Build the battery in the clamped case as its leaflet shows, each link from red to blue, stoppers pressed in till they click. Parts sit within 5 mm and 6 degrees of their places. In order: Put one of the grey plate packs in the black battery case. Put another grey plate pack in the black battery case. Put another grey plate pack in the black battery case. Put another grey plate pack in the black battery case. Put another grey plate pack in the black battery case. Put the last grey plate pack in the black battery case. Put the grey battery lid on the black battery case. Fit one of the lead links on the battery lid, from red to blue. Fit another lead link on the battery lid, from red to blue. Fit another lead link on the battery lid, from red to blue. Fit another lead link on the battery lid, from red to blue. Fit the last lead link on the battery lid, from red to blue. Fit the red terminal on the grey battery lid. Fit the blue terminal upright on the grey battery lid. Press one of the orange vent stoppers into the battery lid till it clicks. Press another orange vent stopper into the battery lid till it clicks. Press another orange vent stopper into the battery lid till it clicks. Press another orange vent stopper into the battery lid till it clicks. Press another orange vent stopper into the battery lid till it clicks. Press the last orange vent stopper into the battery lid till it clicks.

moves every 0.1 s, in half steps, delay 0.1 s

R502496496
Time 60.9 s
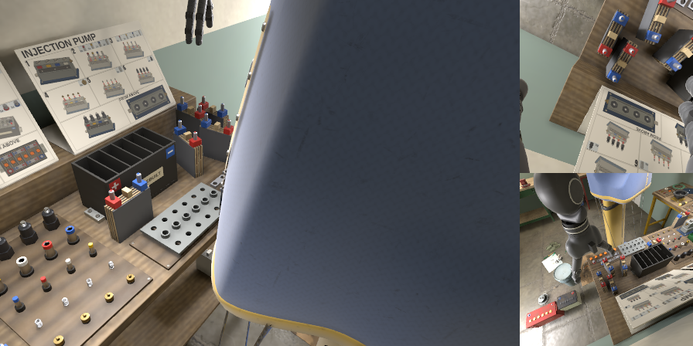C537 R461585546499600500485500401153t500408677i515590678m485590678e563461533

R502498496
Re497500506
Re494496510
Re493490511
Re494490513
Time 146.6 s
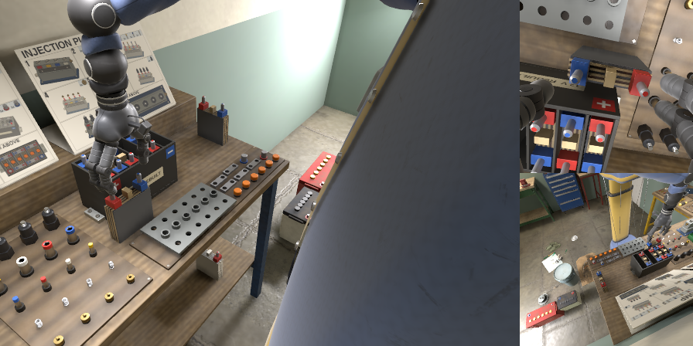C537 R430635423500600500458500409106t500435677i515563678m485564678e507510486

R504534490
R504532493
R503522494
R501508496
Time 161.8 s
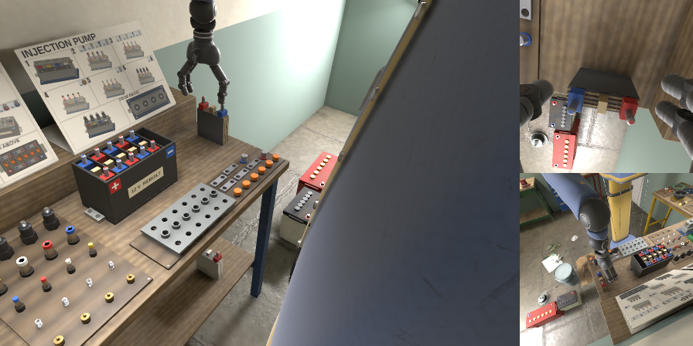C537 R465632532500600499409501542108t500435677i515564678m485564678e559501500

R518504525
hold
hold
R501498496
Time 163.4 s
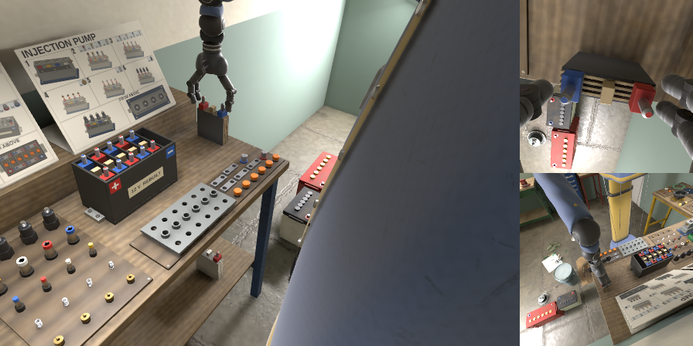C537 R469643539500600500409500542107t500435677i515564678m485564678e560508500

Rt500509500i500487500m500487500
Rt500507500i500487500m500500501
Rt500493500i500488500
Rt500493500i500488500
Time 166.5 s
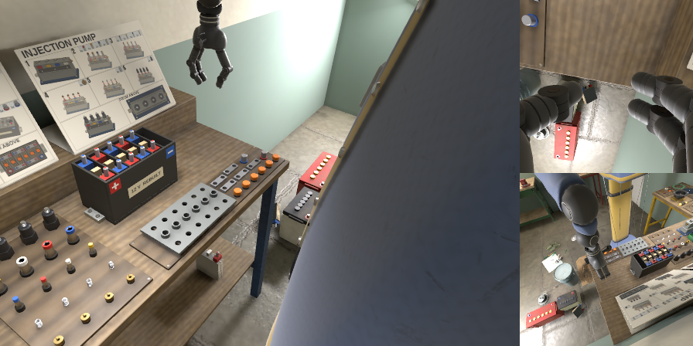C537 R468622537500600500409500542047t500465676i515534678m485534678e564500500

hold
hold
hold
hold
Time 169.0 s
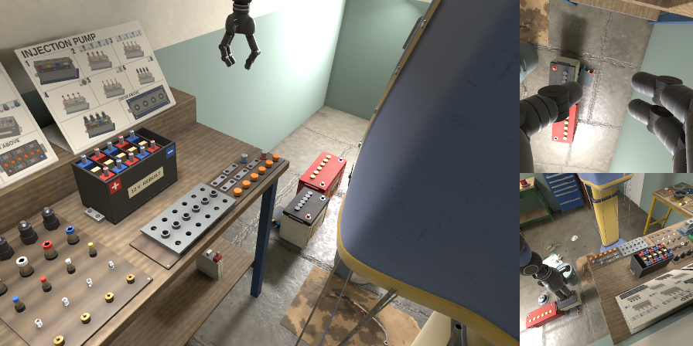C537 R491622584500600500409500541047t500464676i515534678m485534678e588500548

B498456501
B498457501
B498459501
B497460501
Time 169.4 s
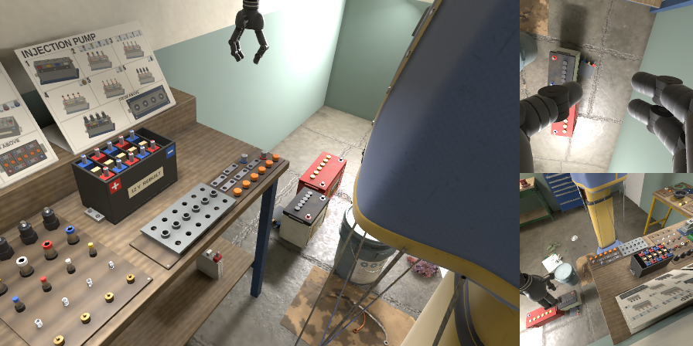C537 R499622600500600500409500540047t500464676i515534678m485534678e595500564

B498462501
B498465501
B498467501
B498470501
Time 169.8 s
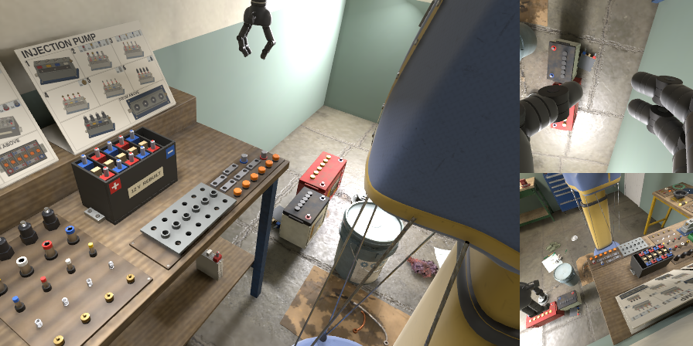C537 R506622614500600500408500540047t500464676i515534678m485534678e602500578

B499473501
B499476502
B498477504
B496479504
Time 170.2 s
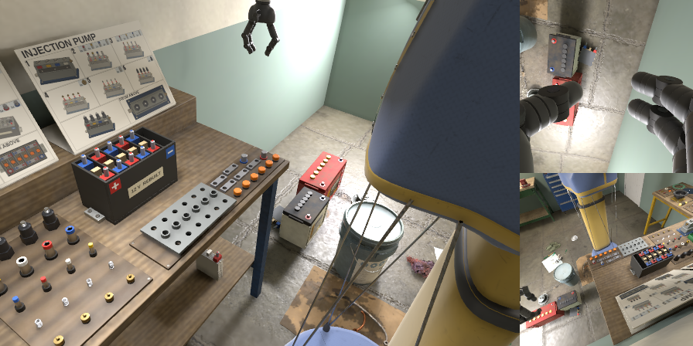C537 R509621623501600501409501541047t500464676i515534678m485534678e609500587

B497484501
B499490499
B501496498
hold
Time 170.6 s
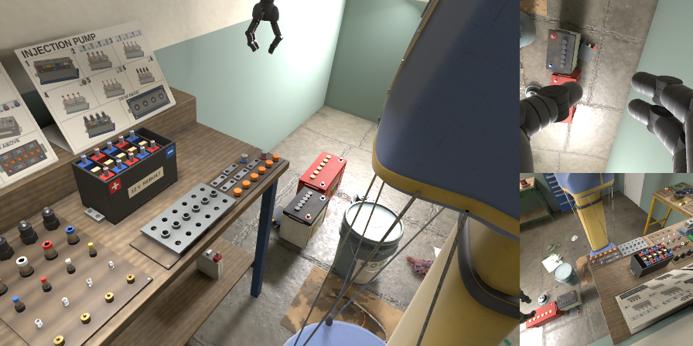C537 R514621628500600500408500540047t500464676i515534678m485534678e613500594

hold
hold
hold
hold
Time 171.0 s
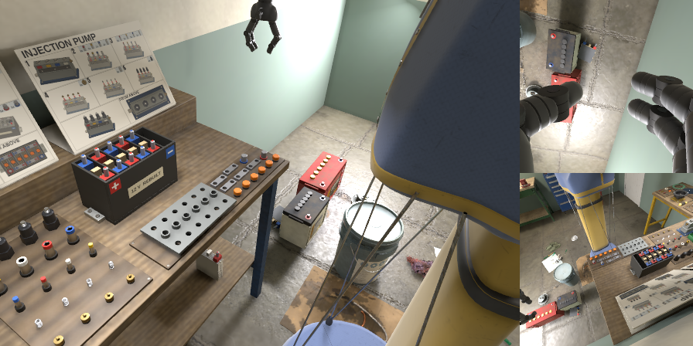C537 R512621628501600501408500540047t500464676i515534678m485534678e611500594

hold
hold
hold
R506504503500490500500t500494500i500506500m500506500
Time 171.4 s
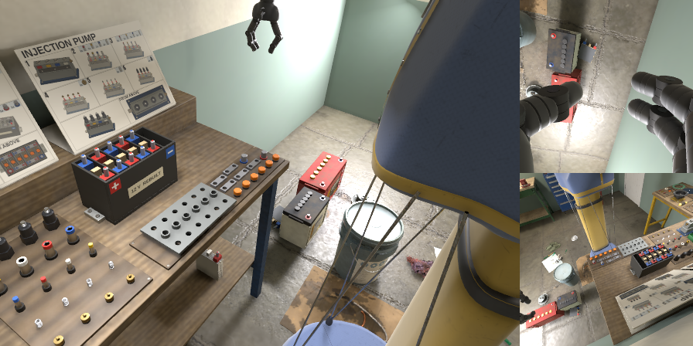C537 R513621629500600501408500540047t500464676i515534678m485534678e612500594

R513508504500476500500t500485500i500515500m500514500
R521514509499456501500t500478500i500522500m500522500
R527518512499440501500t500475500i500526500m500526500
R531520513500428500500t500474500i500527500m500527500e487496499
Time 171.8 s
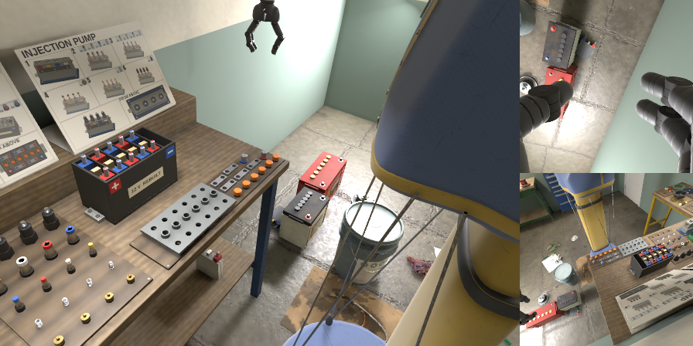C537 R514622629500600501403500524074t500451677i515547678m485547678e613501594

R530520512500424500500t500477501i500524500m500525500e487492499
R529520514500422500500t500474500i500525500m500526500
R531522513499422501500t500483500m500517500e499512501
R531524513499422501500i500510499m500509499e501520501
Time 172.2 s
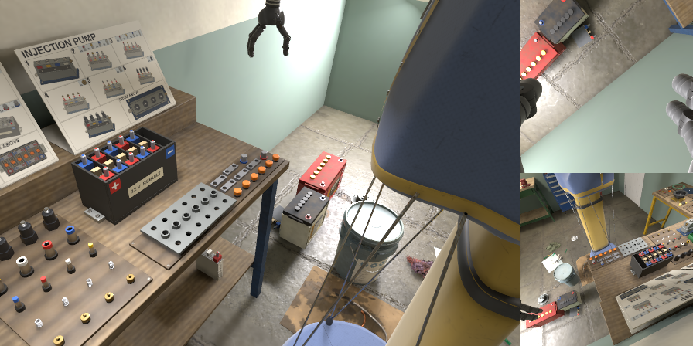C537 R519626631500600501403500478131t500423677i515576679m485577679e616500594

R534524513500422500500t500497499e494510500
R531524513500422500500e492512500
R529518514500424500500e499518501
R531522513500424500500e499516501
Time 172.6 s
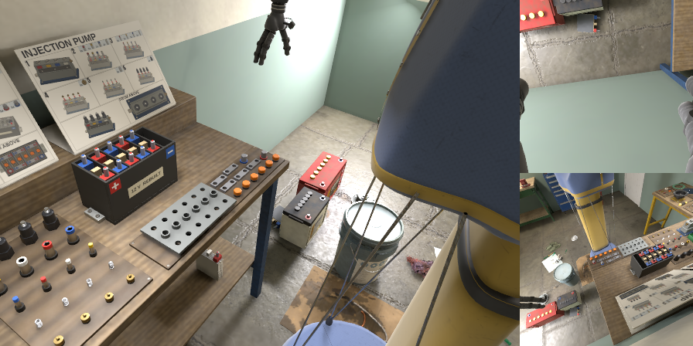C537 R525631634500600500435500424153t500409677i515590678m485590678e620502594

R531524513500422500500e492506500
R530522515499422501500e492512500
R530522515499422501500e494514500
R531522513500422500500e492510500
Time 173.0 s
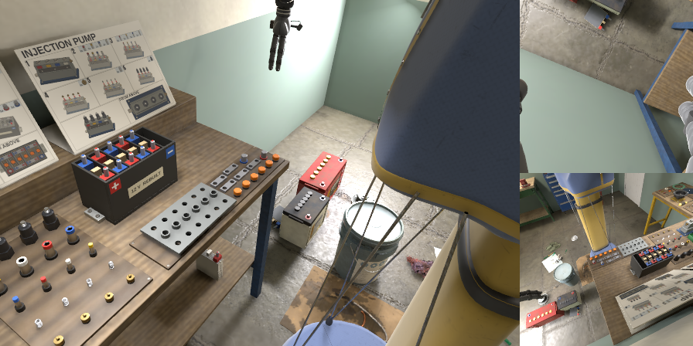C537 R531635637500600500486500401153t500408676i515590678m485590678e623505594

R531522513500422500500e493510502
R531522513500424500500
R531524513500424500500e494516503
R529522514500422500500e490512502
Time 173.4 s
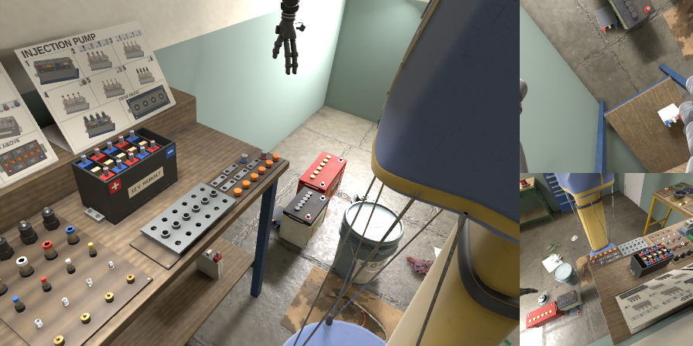C537 R537640640500600500541500409153t500408676i515590678m485590678e626507594

R531522513499422501500
R531522513499422501500e494512500
R531522513500424500500
R529522514500424500500
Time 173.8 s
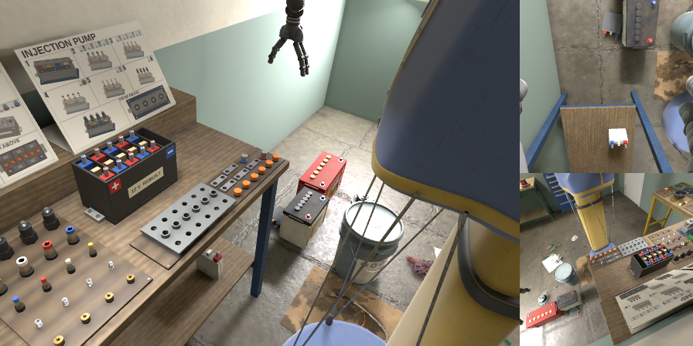C537 R543644643500600499584500445153t500408676i515590678m485590678e629509594

R529522514499422501500
R531522513499422501500e494516500
R533522512500424500500
R533522512501424501500
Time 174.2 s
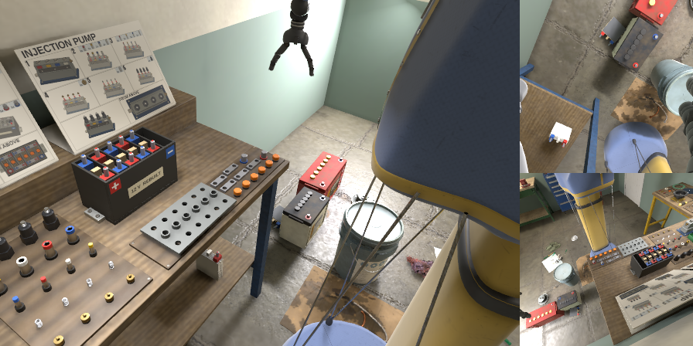C537 R548648645500600499600500498153t500408676i515590678m485590678e631511594

R530522515500422503500
R529520514499426501500
R527520512500432500500
R520516508500450500500
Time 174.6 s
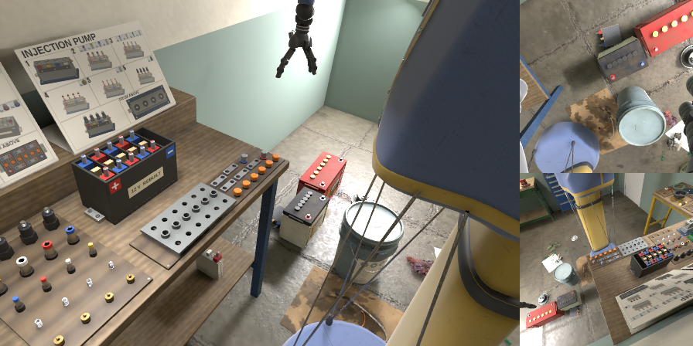C537 R554652648500600500586500551153t500408676i515590678m485590678e633512593

R514510505500468500500
R507504504500486500500
R504502501
R503502500
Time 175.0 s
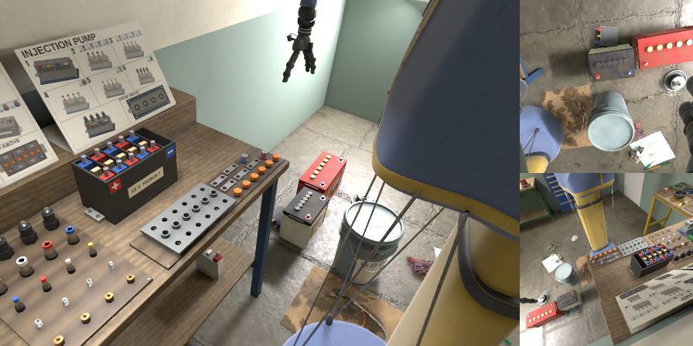C537 R557654649500600500569500572153t500408676i515590678m485590678e633512593

hold
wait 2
R503504503
R504506504
R504506504
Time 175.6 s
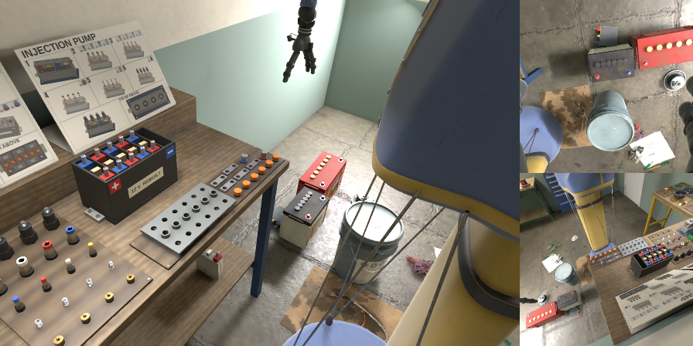C537 R557655649500600500570500572153t500408676i515590678m485590678e633512593

hold
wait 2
R504504501
R504510501e477504503
R503516500e477512503
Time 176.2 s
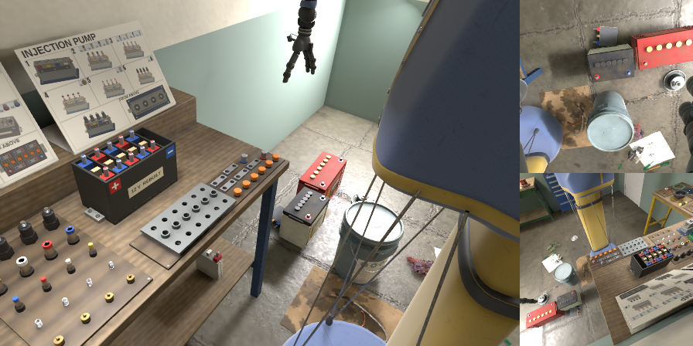C537 R557655650500600500570500572153t500408676i515590678m485590678e633512593

R501522501e479522502
R501526501e479528502
R503536500e482534502
R503542500e483542500
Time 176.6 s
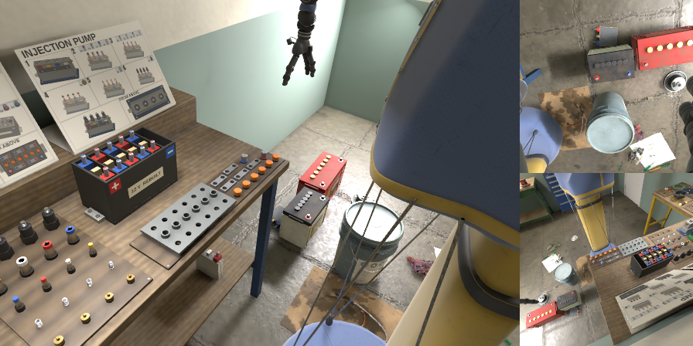C537 R557659650500600500570500572153t500408676i515590678m485590678e632516593

R504548501e483548500
R501552501e482554502
R503558500e479554502
R503564500e476554502
